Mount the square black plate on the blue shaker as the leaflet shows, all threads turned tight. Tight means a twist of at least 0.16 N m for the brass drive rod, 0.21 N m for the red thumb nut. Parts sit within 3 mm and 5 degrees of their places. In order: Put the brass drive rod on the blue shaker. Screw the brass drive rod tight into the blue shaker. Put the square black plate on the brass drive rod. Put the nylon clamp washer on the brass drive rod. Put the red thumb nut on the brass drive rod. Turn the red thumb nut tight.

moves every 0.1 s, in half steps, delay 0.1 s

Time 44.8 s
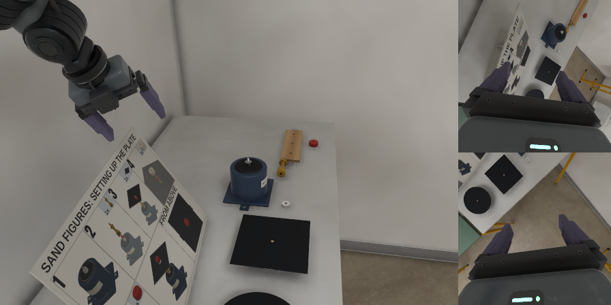C531 R590569375475588540571489570094e650511286 L451575408527587540593466511094e401499314

hold
B501499502
B503495507
B506490513
B510486520
B513482527
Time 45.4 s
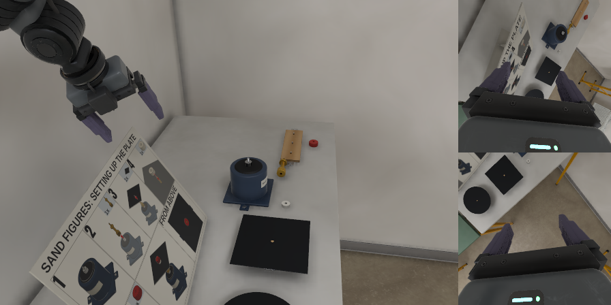C531 R590569378474588539569489572094e652511289 L451575407526587541593466514094e402499312

B516477534
B519472539
B522469545
B525466551
B528462556
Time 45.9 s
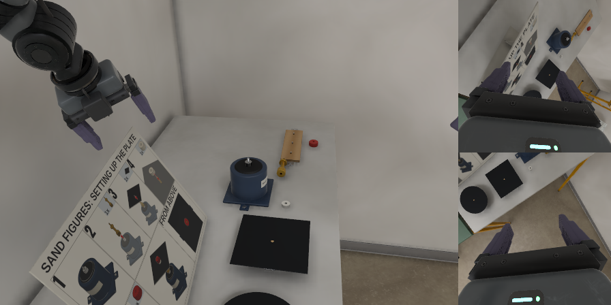C531 R589569393468588535557489581094e662511313 L447575402520587545590466528094e412499302

B530459560
B532456564
B534454569
B536451573
B538450575
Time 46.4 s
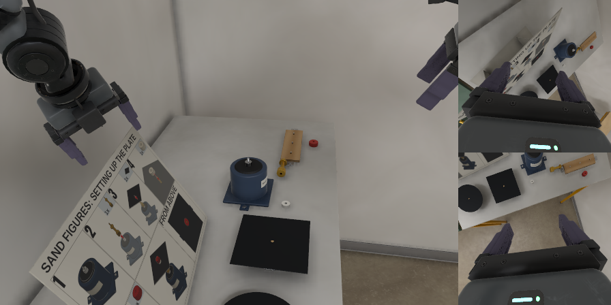C531 R582569419461588526535489593094e673511357 L443575392508587548580466549094e433499287

B540448578
B541447580
B541446582
B542445582
B542445582
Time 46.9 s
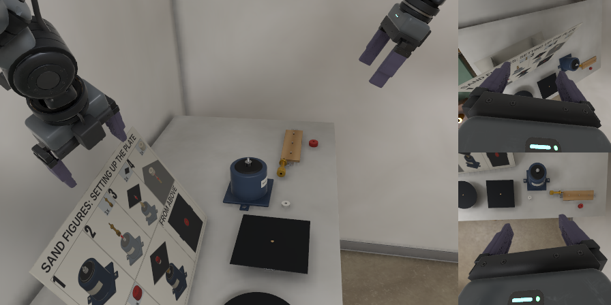C531 R565569447455588513505489599094e671511415 L441575378493587548562466571094e463499275

B542445582
B541446582
B541447580
B540448578
B538449576
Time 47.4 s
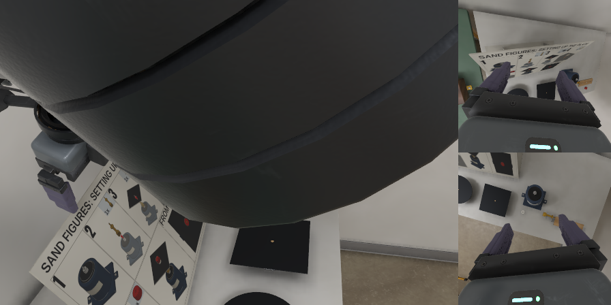C531 R541569469453588498474489596094e650511472 L443575365478587544536466587094e497499274

B536451573
B535453570
B533456565
B530459561
B527462556
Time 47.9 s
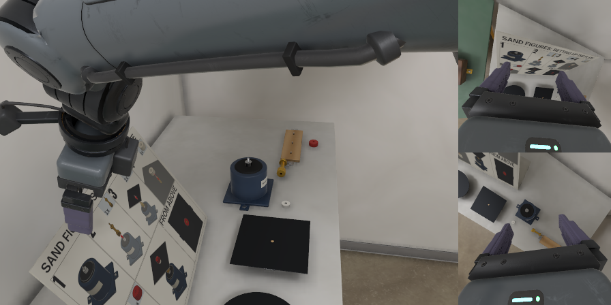C531 R514569481455588485449489585094e619511514 L449575355467587536512466593094e525499282

B525465552
B523469546
B520472540
B516476534
B513481528
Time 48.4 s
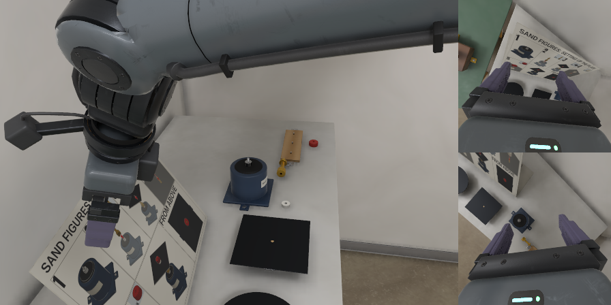C531 R496569484459588477435489575094e590511537 L454575348461587530495466594094e543499291

B510486521
B507490515
B503494508
hold
hold
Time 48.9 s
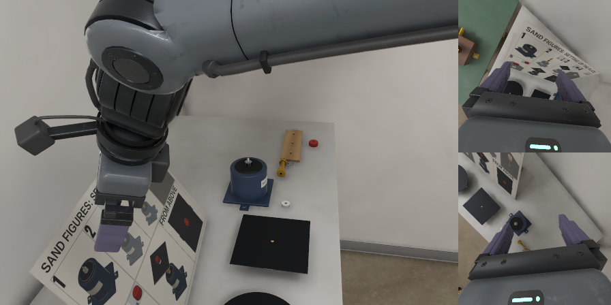C531 R489569485460588475430489571094e578511545 L456575347459587527489466593094e550499296

hold
hold
hold
R500502500 L500502500
R500512500e500512500 L500512500e500512500
R500526500e500528500 L500526500e500528500
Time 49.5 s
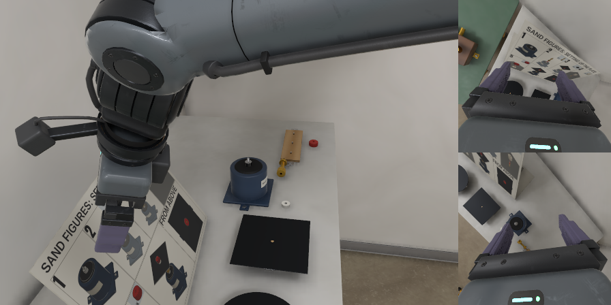C531 R489569485460588475430489571094e579511544 L456576346460587527489466593094e550499296

R501540498e500538500 L502540501e500538500
R500548500e503542499 L500548500e501542503
R500548500e503542499 L500548500e501544503
R500544500e501542498 L500544500e500542500
R500540500e500540500 L501540498e500540500
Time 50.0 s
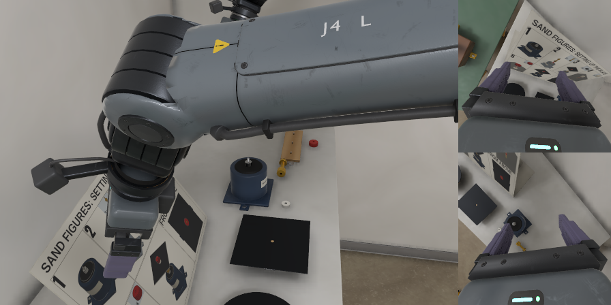C531 R489582485460588475430489571094e579521544 L456588347460587527489466593094e550510296

R500538500e500538500 L500538500e500538500
R500536500e500538500 L500538500e500538500
R500538500e500540500 L500540500e500538500
R500540500e500540500 L500538500e500540500
R500538500e499538502 L500536500e500538500
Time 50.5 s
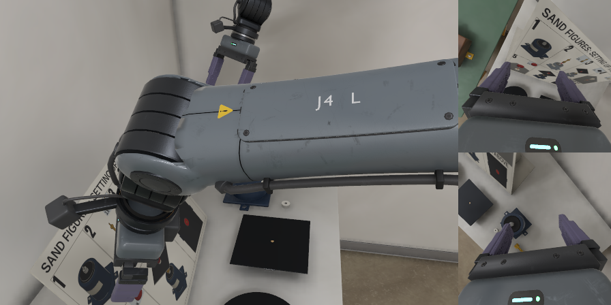C531 R489592485460588475430489571094e579532544 L456599347460587527489466593094e550521296

R500536500e499538502 L500536500e501538498
R500530500e497538501 L500530500e499536497
R500516500e497526501 L500518500e499524497
hold
hold
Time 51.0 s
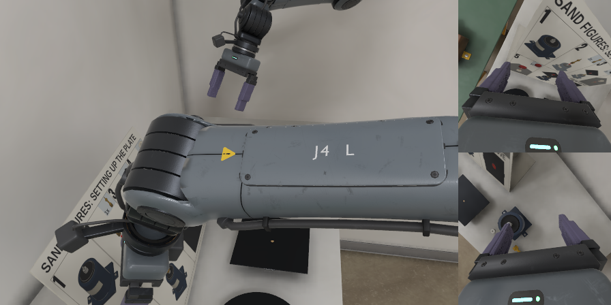C531 R489600485460588475430489571094e579542544 L456606346460587527489466593094e550530296

R500502500 L500500500
hold
hold
R506506501493510496460 L514506508503494502472
R512512503483524489460 L531512519507486507500
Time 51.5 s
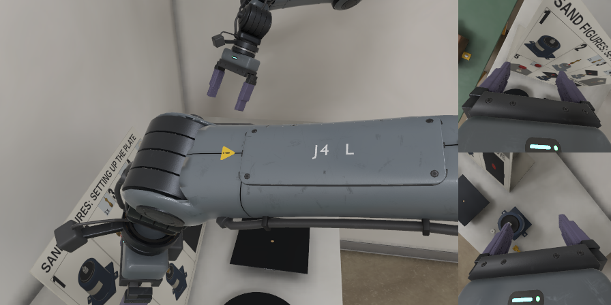C531 R489600485460588475431489572094e579542544 L456606347459587527488466593094e550530296

R525522509472542480460 L556522535513478513500
R535530512465556473500 L575526546518470516500
R543536515461564469460 L588528552521468515500
R547538520458568465472 L594528554523470516500
R550542522458570462500 L596530555522474518500e618538531
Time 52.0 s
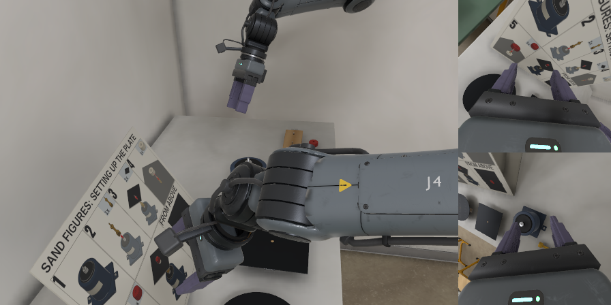C531 R498607487466587465475527593055e587544545 L475612358443577528472449582066e569533293

R555546522459568460500 L597530553521474515500
R555546522460568459500 L597530553521476515500
R555548522464568456500e548514487 L594530554521478515500
R556552520466566453500 L595532556521478515500
R554554515465566450500 L595532556522478514500
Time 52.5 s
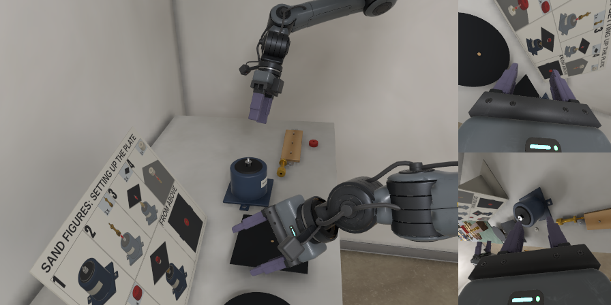C531 R513620494473584452550554568048e601547543 L501621373426562527463430561066e599542305

R551552513466564448500 L592534557524480515500
R549554512467564447500 L592536557525480516500
R543556506471562444500 L592538557527480517500
R540556499474560444500 L587540557530482516500
R528554489477552450500 L579546558533482518500
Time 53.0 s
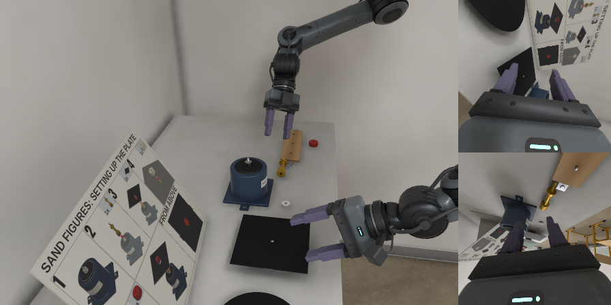C531 R527635496482578440596527506048e607552538 L527631388414544524465413535066e621547327

R519548484482538461500 L568550557533482518500
R508534486490522478500 L547548550528484515500
R502522489496510491500 L522542537522490514500
R500510493498504496500 L503532521512494507500
L492520509504498500500
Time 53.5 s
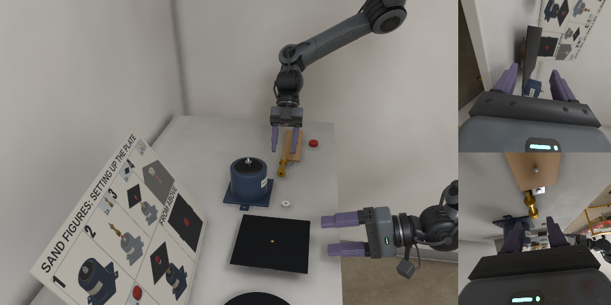C531 R531645493485575435598500478048e604557531 L541643401405525521476403506066e624554353

L492510502
L497504498500500500500
hold
R500500500
hold
hold
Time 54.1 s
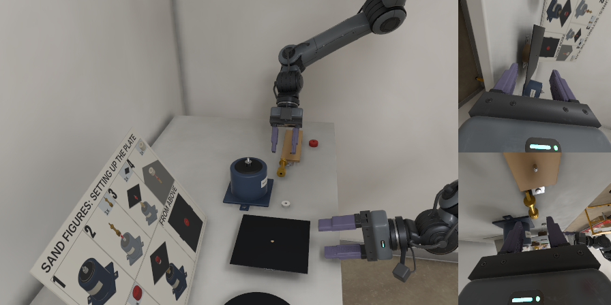C531 R531645493485575435598500478048e604557531 L540645402405524521476403505066e622556357

hold
R497508493
R494516482503500499500
R492526471 L500500500
R489536465
R491538466
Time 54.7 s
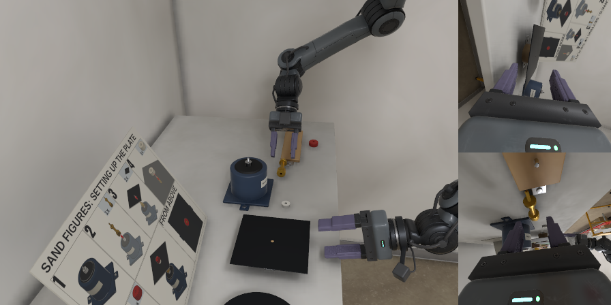C531 R529649489485575436598500478048e602558529 L540645402405524521476403505066e622556357

R491534469
R497524479
R499512490
R499504497
hold
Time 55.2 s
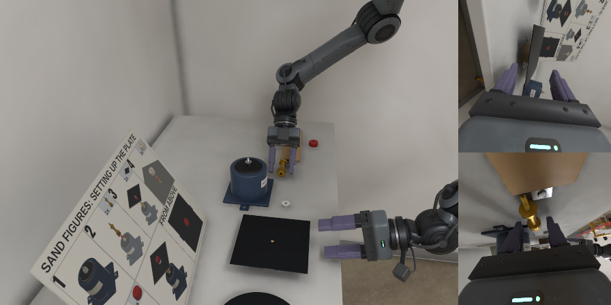C531 R528656482485575436598500478048e598561524 L540645402405524521476403505066e622556357

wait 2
R500500500500500500460
R500500500500500500460
R500500500500500500460
R500500500500500500460
R500500500500500500469
